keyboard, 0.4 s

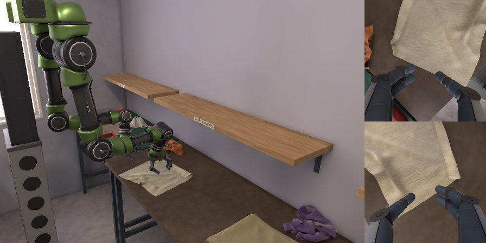R -101 728 1328, 23 92 32, 87 -34 35, 40, tips 0 -29 146, 12 28 147, -12 28 147. L -277 728 1499, 31 93 20, -43 33 -84, 40, tips 0 29 146, 12 -28 146, -12 -28 147. Base. Camera 1607, 0 33 94, 100 0 0

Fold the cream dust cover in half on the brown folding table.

R> d7 f1 w15 k2 q15 l6 L> d10 w15 i6 e11 j1
